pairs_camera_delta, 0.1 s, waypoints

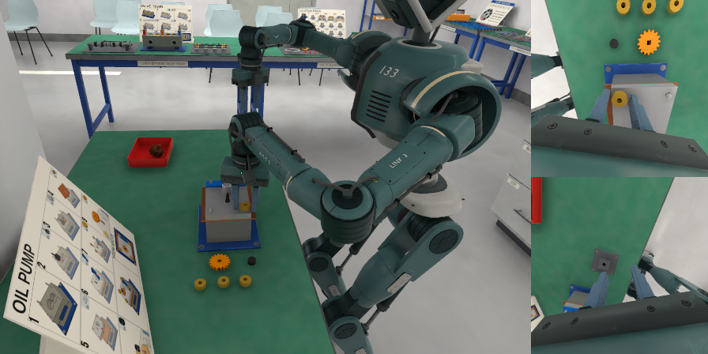R -50 -232 1167, -4 85 52, 79 -29 54, 40. L -50 69 891, -5 85 52, -99 -10 7, 34. Base. Camera 638, 4 -85 -52

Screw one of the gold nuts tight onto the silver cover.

R: position x=+0 y=+0 z=+0 rotation rx=-0.2 ry=+0.0 rz=+0.3 | L: position x=+0 y=-1 z=+0 rotation rx=+0.1 ry=+0.5 rz=+0.2 grip=-34 | base forward=+0 left=+0 turn_left=+0.0
